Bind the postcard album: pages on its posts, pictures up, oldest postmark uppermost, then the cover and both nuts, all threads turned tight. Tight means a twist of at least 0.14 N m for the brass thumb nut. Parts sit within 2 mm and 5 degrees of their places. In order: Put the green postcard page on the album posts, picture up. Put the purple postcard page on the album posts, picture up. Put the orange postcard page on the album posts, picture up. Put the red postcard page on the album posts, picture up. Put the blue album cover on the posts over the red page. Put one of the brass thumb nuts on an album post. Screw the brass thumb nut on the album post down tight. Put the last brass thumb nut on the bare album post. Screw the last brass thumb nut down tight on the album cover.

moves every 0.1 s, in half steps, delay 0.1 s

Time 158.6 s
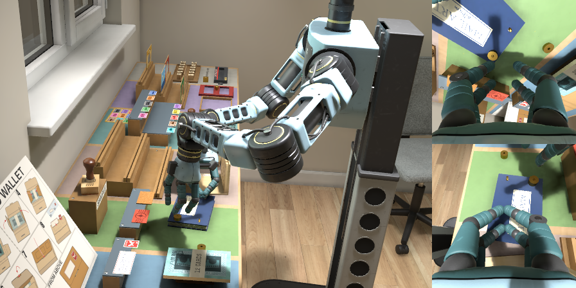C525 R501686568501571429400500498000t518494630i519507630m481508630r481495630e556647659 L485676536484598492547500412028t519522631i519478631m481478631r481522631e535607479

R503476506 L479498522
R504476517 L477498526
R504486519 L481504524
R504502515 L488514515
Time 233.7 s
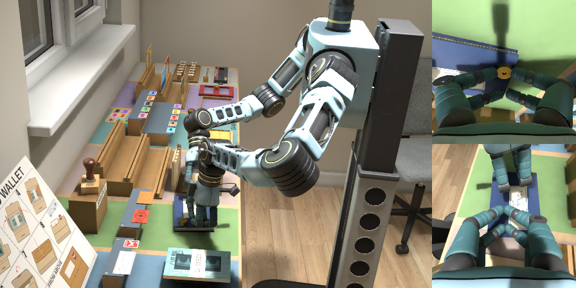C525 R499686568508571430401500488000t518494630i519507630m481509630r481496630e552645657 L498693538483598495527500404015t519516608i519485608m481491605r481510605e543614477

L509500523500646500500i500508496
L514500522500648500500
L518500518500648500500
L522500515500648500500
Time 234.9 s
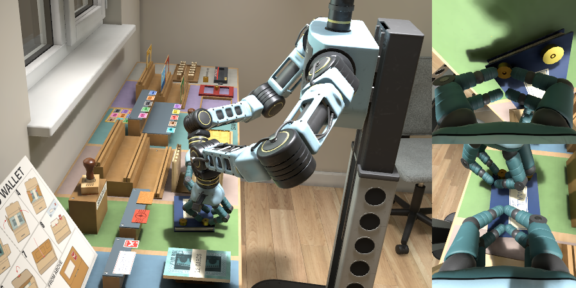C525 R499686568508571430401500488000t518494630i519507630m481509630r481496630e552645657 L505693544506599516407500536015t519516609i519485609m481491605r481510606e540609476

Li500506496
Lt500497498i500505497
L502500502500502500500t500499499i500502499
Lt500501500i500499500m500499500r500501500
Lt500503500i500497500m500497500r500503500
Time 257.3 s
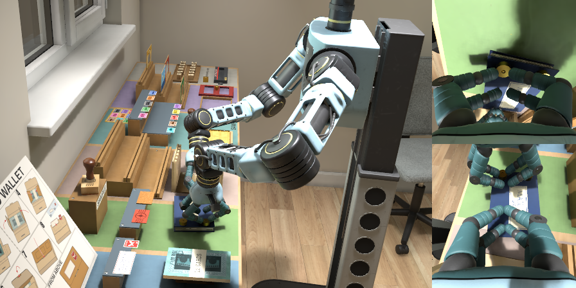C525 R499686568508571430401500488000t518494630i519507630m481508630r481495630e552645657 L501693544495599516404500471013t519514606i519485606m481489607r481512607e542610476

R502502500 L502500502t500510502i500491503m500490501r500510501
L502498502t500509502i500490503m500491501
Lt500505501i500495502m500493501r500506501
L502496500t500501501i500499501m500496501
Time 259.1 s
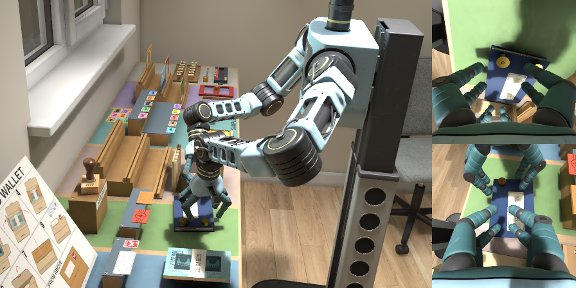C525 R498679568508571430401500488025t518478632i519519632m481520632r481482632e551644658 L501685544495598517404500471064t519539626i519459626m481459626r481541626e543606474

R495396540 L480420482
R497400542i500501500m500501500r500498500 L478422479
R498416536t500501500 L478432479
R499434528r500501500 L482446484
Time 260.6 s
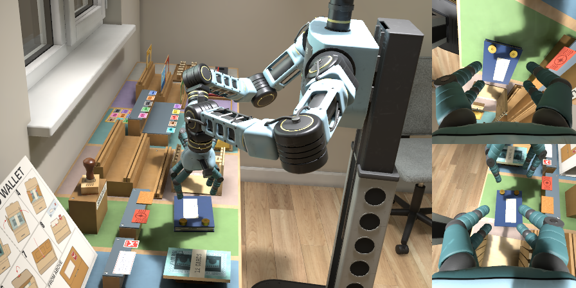C525 R497654576508571430401500488046t518469631i519531631m481531631r481469631e546639664 L495665538495599517404500471070t519543629i519457629m481457629r481543629e546598471

hold
hold
hold
hold
hold
hold
hold
hold
hold
hold
hold
R504498502
done
